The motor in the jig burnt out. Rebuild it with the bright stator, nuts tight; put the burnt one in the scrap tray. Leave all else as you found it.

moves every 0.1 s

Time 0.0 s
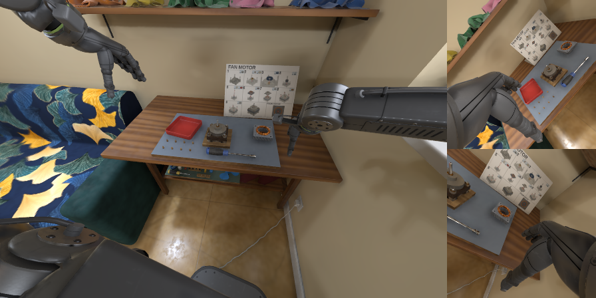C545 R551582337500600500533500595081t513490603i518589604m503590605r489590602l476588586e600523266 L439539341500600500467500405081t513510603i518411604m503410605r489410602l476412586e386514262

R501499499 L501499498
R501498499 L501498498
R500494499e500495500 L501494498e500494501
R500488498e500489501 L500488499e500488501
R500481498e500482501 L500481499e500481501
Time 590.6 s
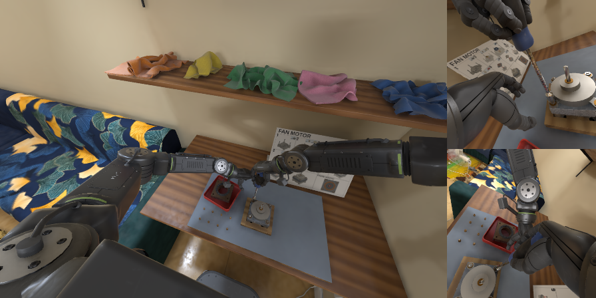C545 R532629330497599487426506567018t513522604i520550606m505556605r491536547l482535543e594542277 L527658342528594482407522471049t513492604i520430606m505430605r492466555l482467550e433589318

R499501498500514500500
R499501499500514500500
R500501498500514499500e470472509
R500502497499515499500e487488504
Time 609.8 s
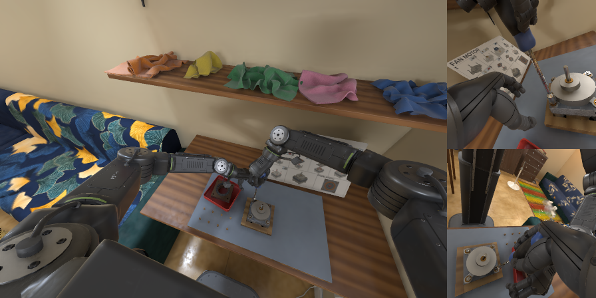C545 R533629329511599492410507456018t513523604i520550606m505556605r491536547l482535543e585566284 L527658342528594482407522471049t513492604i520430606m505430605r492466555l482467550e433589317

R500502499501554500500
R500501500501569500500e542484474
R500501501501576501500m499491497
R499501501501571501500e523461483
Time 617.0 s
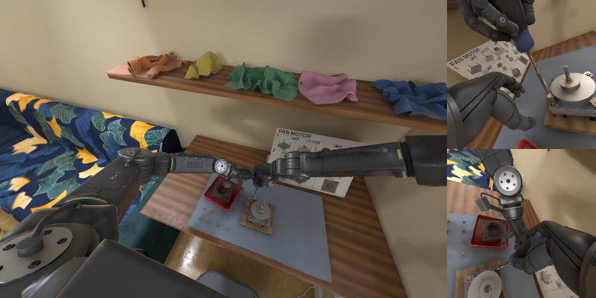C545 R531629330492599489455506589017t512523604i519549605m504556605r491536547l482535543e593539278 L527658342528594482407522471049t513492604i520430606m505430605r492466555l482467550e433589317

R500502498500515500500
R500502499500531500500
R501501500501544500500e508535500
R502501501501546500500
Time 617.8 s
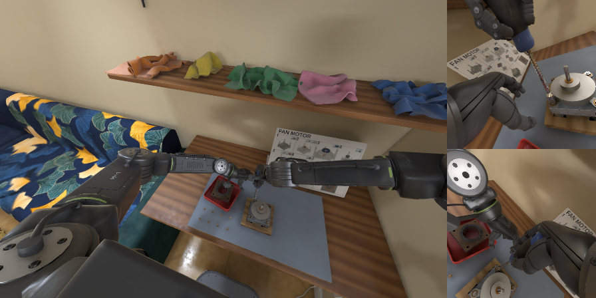C545 R531629331487599495508506600017t512524604i519549605m504556605r491536547l482535543e595550278 L527658342528594482407522471049t513492604i520430606m505430605r492466555l482467550e433589317

hold
hold
R500498498500490500500
R500495498500479500500e505490495
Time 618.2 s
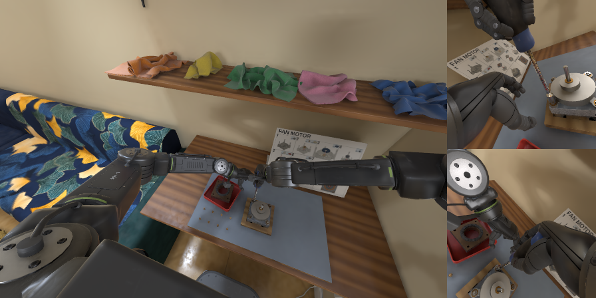C545 R531629330487599494503506600017t512524604i519549605m504556605r491536547l482535543e595550278 L527658342528594482407522471049t513492604i520430606m505430605r492466555l482467550e433589317

R500494498500471500500e505484494
R500494498501469500500e503481495
R500496497500468500500e498479498
R499497497500467500500e489474503
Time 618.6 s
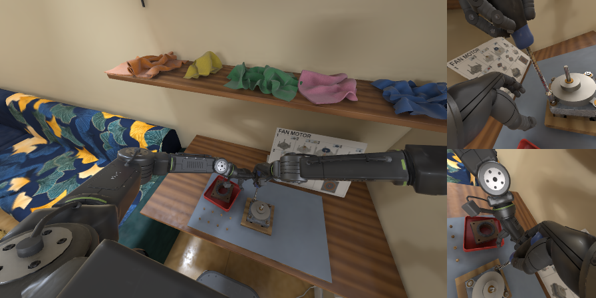C545 R531628329491599490469507595017t512524604i519549605m504556605r491536547l482535543e596544276 L527658342528594482407522471049t513492604i520430606m505430605r492466555l482467550e432589317

R500498497500467500500
R500498499500467500500e485480506
R500498500501466500500e505511499
R500498500501463500500e521546493
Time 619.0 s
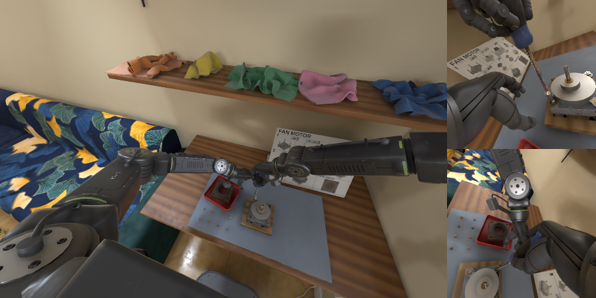C545 R531628330496599487436507577017t512524604i519549605m504556605r491536547l482535543e593538277 L527658342528594482407522471049t513492604i520430606m505430605r492466555l482467550e433589317

R501499497500460501500
R503500495500454501500
R503499495500445501500
R501499496500436501500
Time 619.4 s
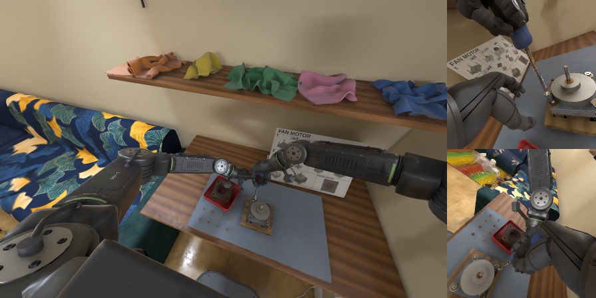C545 R532628329503599486406508534017t512524604i519549605m504556605r491536547l482535543e598556275 L527659342528594482407522471049t513492604i520430606m505430605r492466555l482467550e432589317

R500499496499431501500e466529523
R500499497499434501500e459515526
R500499497499443501500e457502527
R500498498500458501500t500521492i500497499m501483492
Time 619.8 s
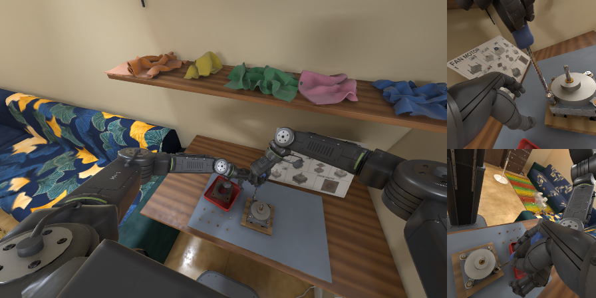C545 R533628328510599490406506466017t512524604i519549605m504556605r491536547l482535543e588563282 L527659342528594482407522470049t513492604i520430606m505430605r492466555l482467550e433589317

R500498498500475500500e476495514
hold
R501499499
hold
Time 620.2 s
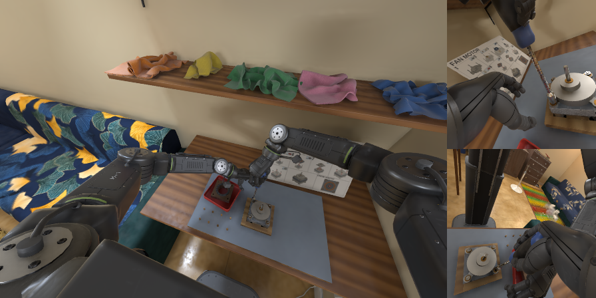C545 R533628328511599492413506452017t512523604i520549605m506556605r491536547l482535543e583561285 L527658342528594482407522471049t513492604i520430606m505430605r492466555l482467550e433589317

hold
R501501499501500499500
R502503499
R502504499
R501505499
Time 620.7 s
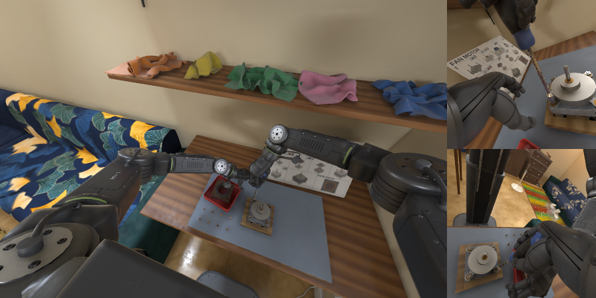C545 R533629329512599492413507452017t512523604i520549605m506556605r491536547l482535543e583562285 L527658342528594482407522471049t513492604i520430606m505430605r492466555l482467550e433589317

hold
hold
hold
R500502499500524499500
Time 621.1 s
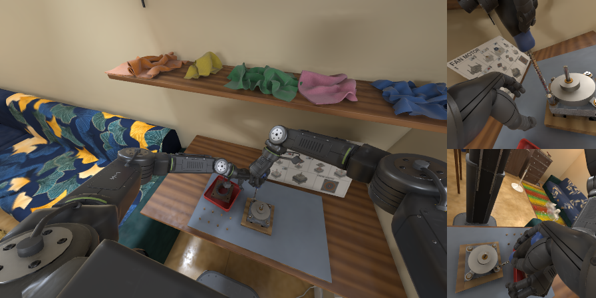C545 R533629329512599493413507452017t512523604i520549605m506556605r491536547l482535543e583562285 L527658342528594482407522471049t513492604i520430606m505430605r492466555l482467550e433589317

R499502499500544500500e530494484
R500502499500544500500
Rt501521492m498484492
hold
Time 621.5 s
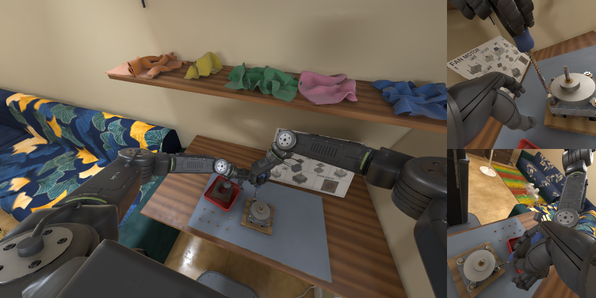C545 R533630329509599488401508489017t512524604i520549605m506556605r491536547l482535543e590560282 L527658342528594482407522471049t513492604i520430606m505430605r492466555l482467550e433589318

Rm498482492
R499502499
hold
R500502499501514500500
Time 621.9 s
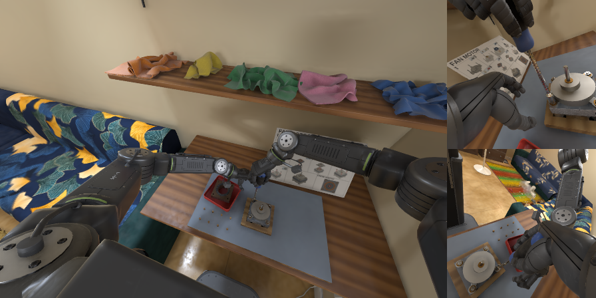C545 R533629329508599488401508492016t512524604i520549605m503556605r491536547l482535543e591560281 L527659342528594482407522471049t513492604i520430606m505430605r492466555l482467550e433589317

R500502500501537500500e519487487
R500502500501545500500
R500502499501535501500
hold
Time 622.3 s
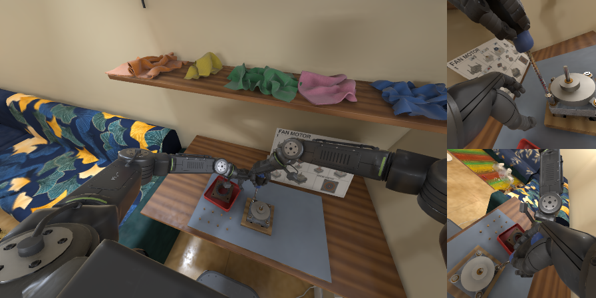C545 R532630329504599486405508530016t512524604i520549605m503556605r491536547l482535543e596556278 L527659342528594482407522471049t513492604i520430606m505430605r492466555l482467550e433590317

hold
hold
hold
R500502499500520499500e499483500
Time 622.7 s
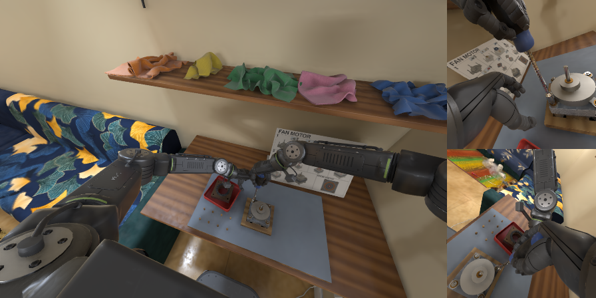C545 R532630329502599486407507535016t512523604i520549605m503556605r491536547l482535543e597555277 L527659342528594482407522471049t513492604i520430606m505430605r492466555l482467550e433590317

R499502500501539499500e488454504
R499501500501544500500
R500501499501531501500
hold
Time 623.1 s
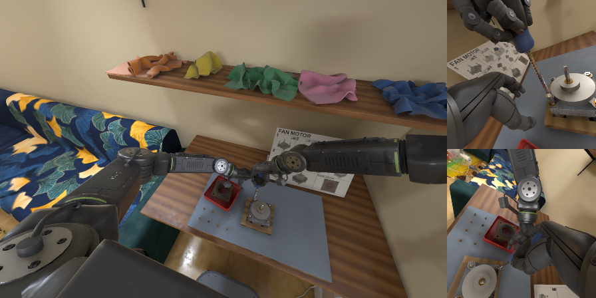C545 R532629330497599486427507568016t513523604i520549605m503556605r491536547l482535543e593540279 L527658342528594482407522471049t513492604i520430606m505430605r492466555l482467550e433589318

hold
hold
hold
R500502498500505500500
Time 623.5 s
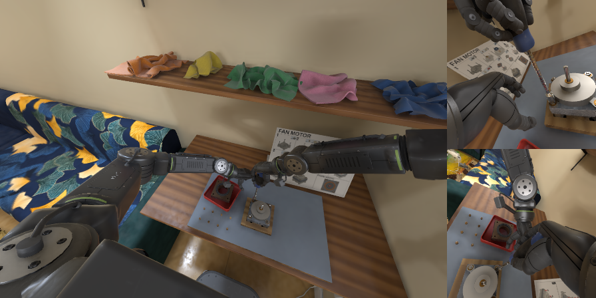C545 R532629330496599486430507571016t513523604i520549605m503556605r491536547l482535543e591537279 L527658342528594482407522471049t513492604i520430606m505430605r492466555l482467550e433589317

R500502499500509499500
R500501499500512499500e470473509
R500502499500513499500e474480508
R500502498500513500500e488491504
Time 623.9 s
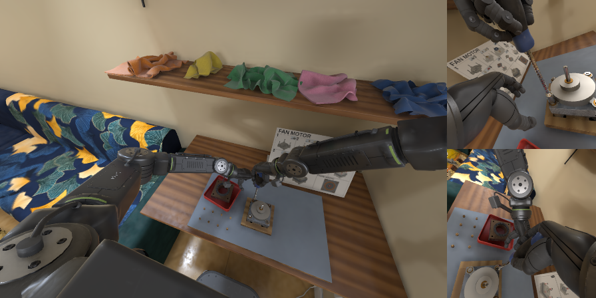C545 R532629330495599487439507579016t512523604i520549605m503556605r491536547l482535543e584530281 L527658342528594482407522471049t513492604i520430606m505430605r492466555l482467550e433589318

R500502498500513500500
R501501498500513500500
R501501499501514500500t500521493
R501501500501514500500
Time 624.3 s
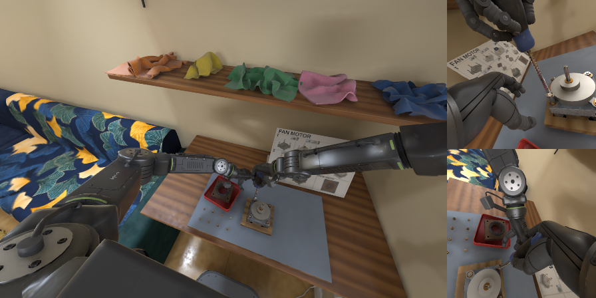C545 R531630330493599488450507586016t512523604i520549605m503556605r491536547l482535543e589534279 L527659342528594482407522471049t513492604i520430606m505430605r492466555l482467550e433589317

R501501500500514500500
R501501500500514500500
R500501499500512500500
hold
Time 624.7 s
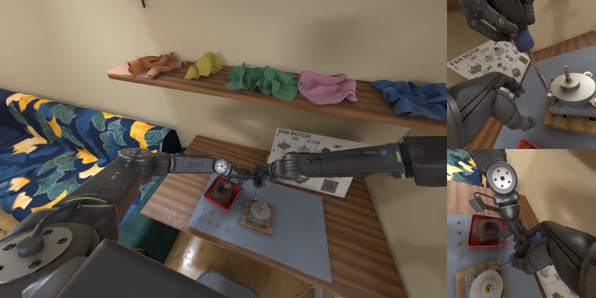C545 R532630330491599489464507593016t512523604i520549605m503556605r491536547l482535543e593540278 L527659342528594482407522471049t513492604i520430606m505430605r492466555l482467550e433589317

hold
R501501499
Rt499522492
hold
R500501499500502499500
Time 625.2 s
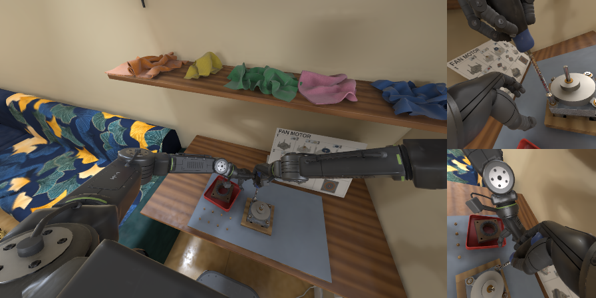C545 R531630330491599489467507594016t512523604i520549605m503556605r491536547l482535543e594541278 L527659342528594482407522471049t513492604i520430606m505430605r492466555l482467550e433589317

R501502499500519499500
R501501500500541499500e500523504
R501501500501543500500
R501501500502530500500
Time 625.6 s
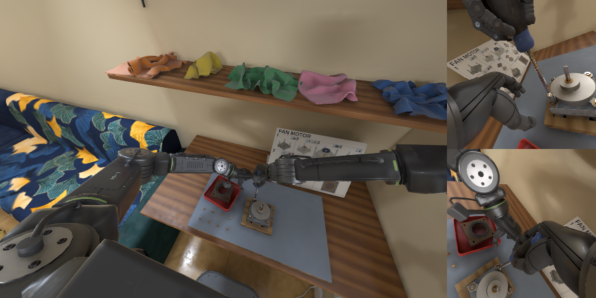C545 R532629330489599491490508599016t512524604i520549605m503556605r491536547l482535543e594545278 L527658342528594482407522471049t513492604i520430606m505430605r492466555l482467550e433589317

hold
hold
hold
hold
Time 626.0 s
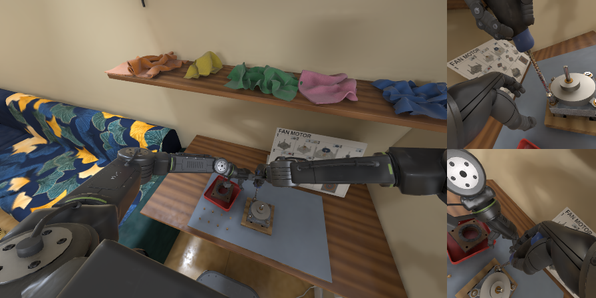C545 R532629331487599495508506599016t512523604i520549605m503556605r491536547l482535543e594547279 L527658342528594482407522471049t513492604i520430606m505430605r492466555l482467550e433589318

R500498498500489500500
R500495498500479500500
R500494498500471500500e503484495
R500494497500469500500e503484495
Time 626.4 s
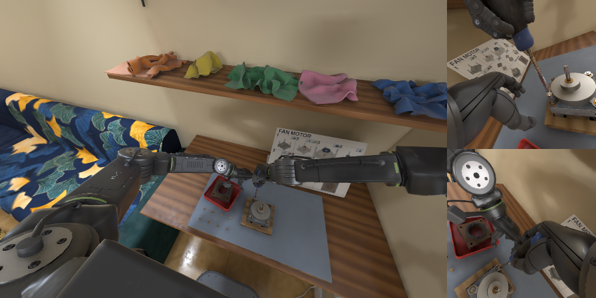C545 R531628330488599492491507599016t512523604i520549605m503556605r491536547l482535543e595545277 L527658342528594482407522470049t513492604i520430606m505430605r492466555l482467550e433589317

R500496496500467499500e501487497
R500498496499466500500e494484501
R500499497499464500500e486478505
R500498499500464500500e491489504
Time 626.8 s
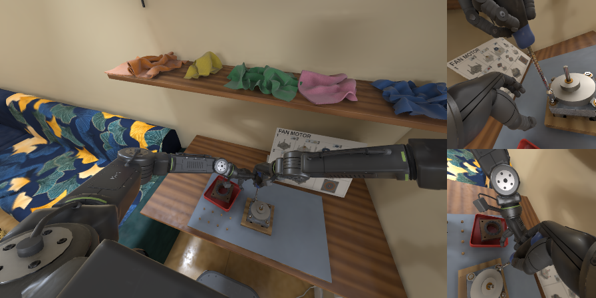C545 R532628329493599487455508589016t511524604i520549605m503556605r491536547l482535543e594540277 L527658342528594482407522471049t513492604i520430606m505430605r492466555l482467550e433589317

R500498500501462500500
R500498499501460500500
R501499497500457501500
R502499496500450501500e508553498
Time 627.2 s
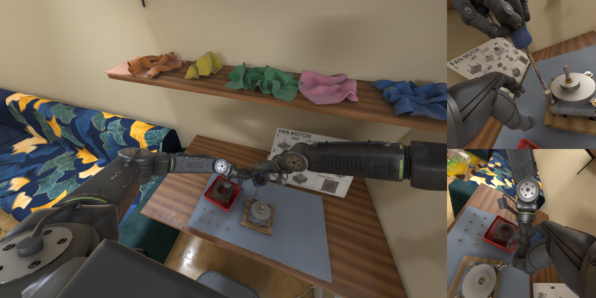C545 R532628329500599486422509562016t511523604i520548605m503556605r491536547l482535543e597547276 L527658342528594482407522471049t513492604i520430606m505430605r492466555l482467550e433589317

R502499496500441501500e491547509
R501499496500434501500e476538518
R500499497499431501500e464528523
R500499497499437501500
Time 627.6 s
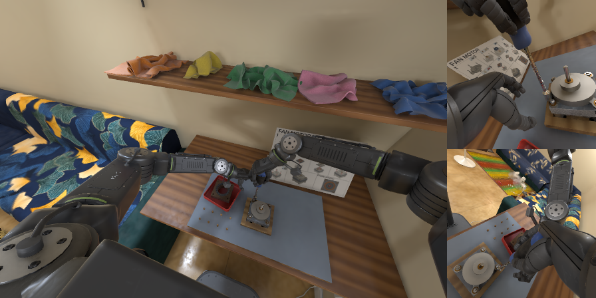C545 R533628329509599488400509498016t511523604i520548605m503556605r491536547l482535543e593560279 L527658342528594482407522470049t513492604i520430606m505430605r492466555l482467550e432589317

R500499498499448501500e461504522
R500499498499465500500
R501498498500481500500i499497499
hold
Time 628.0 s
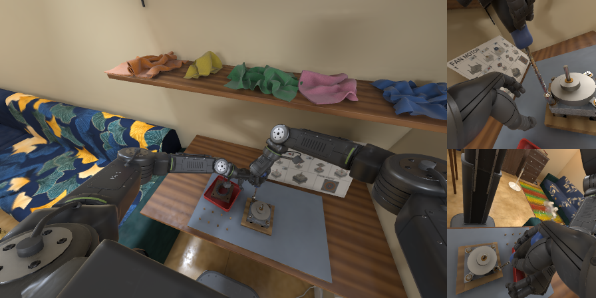C545 R533628329512599492412507453016t511523604i520548605m503556605r491536547l482535543e584562285 L527658342528594482407522470049t513492604i520430606m505430605r492466555l482467550e433589317

R501499498
hold
hold
R498497503498500498500
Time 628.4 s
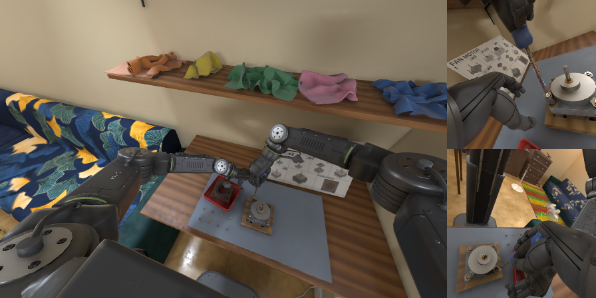C545 R533628329512599492413507452016t511523604i520548605m503556605r491536547l482535543e583561285 L527658342528594482407522471049t513492604i520430606m505430605r492466555l482467550e433589317

R497494506497500497500e483498508
R497492505496500497500e481493509
R499492501496500497500e485489507
R503494492e498489502
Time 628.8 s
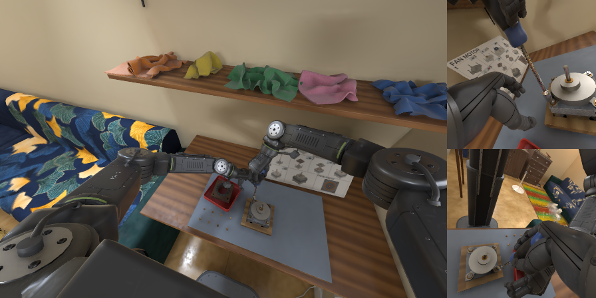C545 R533626330515598488413508451016t511523604i520548605m503556605r491536547l482535543e579560287 L527659342528594482407522471049t513492604i520430606m505430605r492466555l482467550e433589317

R507497484e510492497
R508500482e514496495
R507502485e511499496
R504504491e505500497
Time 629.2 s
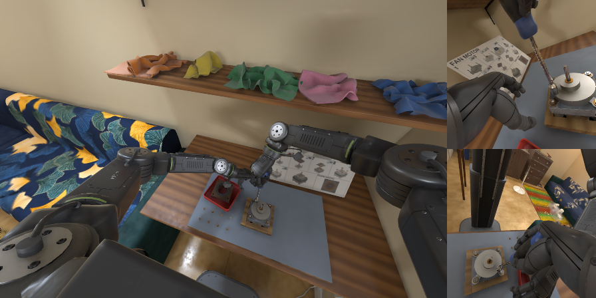C545 R535626326516598487413508451016t511523604i520548605m503556605r491536547l482535543e582557286 L527658342528594482407522470049t513492604i520430606m505430605r492466555l482467550e432589317

R502505495
R501504498
R500503498
hold
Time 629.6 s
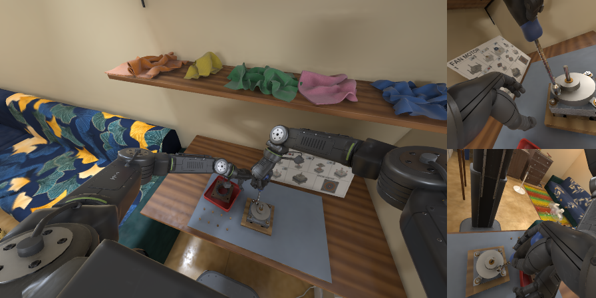C545 R535628325516598487413508451016t511523604i520548605m503556605r491536547l482535543e583558285 L527659342528594482407522471049t513492604i520430606m505430605r492466555l482467550e433589317

hold
hold
R501499497
R502499496
R502499495
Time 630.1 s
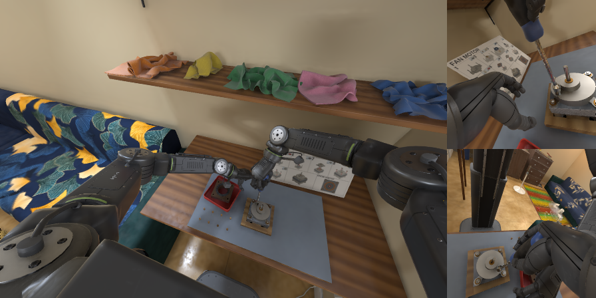C545 R535628325516598487413508451016t511523604i520548605m503556605r491536547l482535543e583558285 L527659342528594482407522471049t513492604i520430606m505430605r492466555l482467550e433589317

R502499495
hold
R501499497
hold
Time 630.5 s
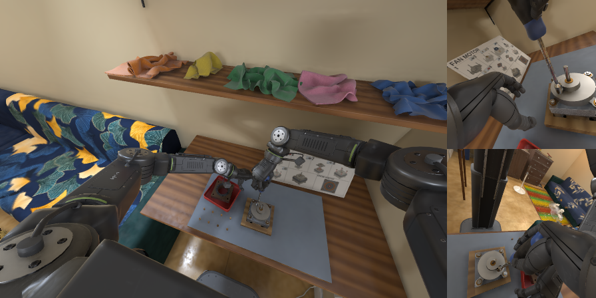C545 R536628324516598487413508451016t511523604i520548605m503556605r491536547l482535543e584557285 L527659342528594482407522471049t513492604i520430606m505430605r492466555l482467550e433589317

hold
Rt500517495m502486494
Rt500506499i500499500m501495499
Rt500499500i500501500m499500500
Rt500499500i500502500m499501500
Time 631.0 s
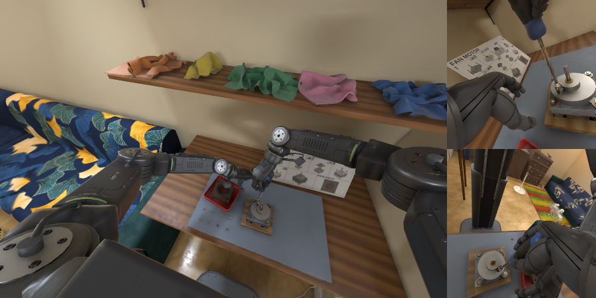C545 R536628324516598487413508451018t511522604i520549605m503557606r491536547l482535543e584557285 L527659342528594482407522471049t513492604i520430606m505430605r492466555l482467550e433589317

Rt500499500i500502500m499502500
Rt500499500i500503500m500502500
Rt500495499i500508500m500506499r500499501l500500501
Rt501491500i500514501m501508500r500499504l501498502
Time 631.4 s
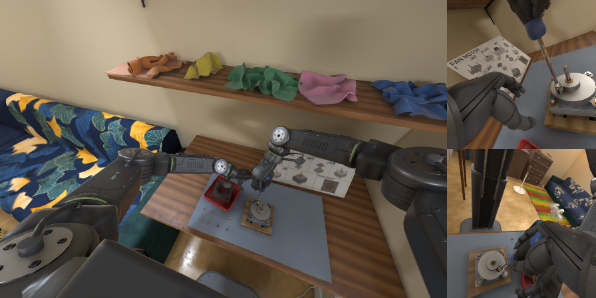C545 R536628324516598487413508451027t511518604i520554605m503561605r491535548l482535543e584557285 L527659342528594482407522471049t513492604i520430606m505430605r492466555l482467550e433589317

Rt501491500m502506500r500499504l500499504
Rt502493500i500507500m502502500r500499508l500499503
Rr500499507
Rt500501501m501499500r500499508l500500501
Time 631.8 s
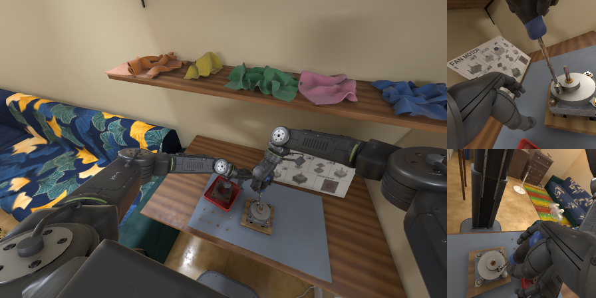C545 R536628324516598487413508451042t513510604i520564605m505565605r491534556l482533547e584557285 L527659342528594482407522471049t513492604i520430606m505430605r492466555l482467550e433589317

Rt500503500i500501500l500500501
hold
R500500498500500501500l501500501
R500498498502499503500t500501500r500501500l501500501
R500496498505499505500l500500501
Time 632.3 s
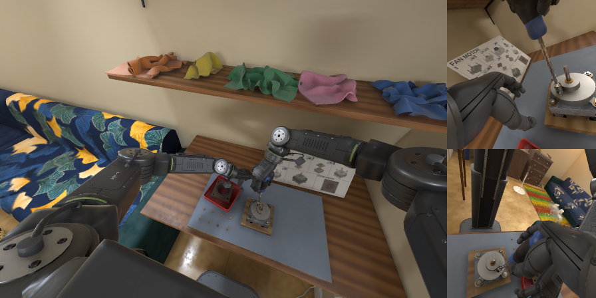C545 R536628324515598488413507451039t513513604i520565605m505564605r491534559l482533548e585558284 L527659342528594482407522471049t513492604i520430606m505430605r492466555l482467550e433589317

R500495499506499507500t499501501r500501499l500500501
R500494498507500508500r500500498l500500501
R500494498507500509500
R500494498507500509500r500500498l500500501
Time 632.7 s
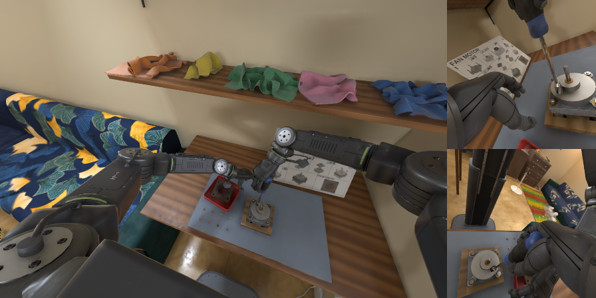C545 R535626324507600495413504451038t512514605i520565605m505564605r492534558l482533549e589557282 L527659342528594482407522471049t513492604i520430606m505430605r492466555l482467550e433589317

R500498499506500507500r500500498
R500503499
R500504499502500502500
hold
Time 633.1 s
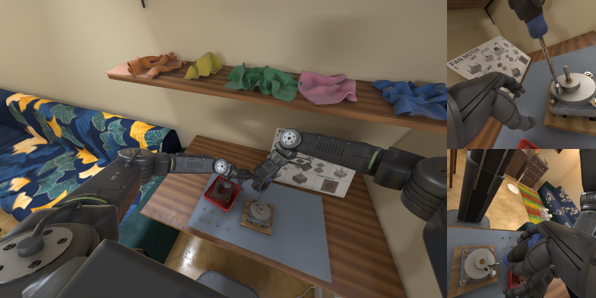C545 R535627324501600500413501451038t512514605i520565605m505564605r492534556l482533550e592559280 L527659342528594482407522471049t513492604i520430606m505430605r492466555l482467550e433589317

hold
hold
Rt500504499i500497500m500497500
Rt500506499i500495500m500495500
Rm500495500
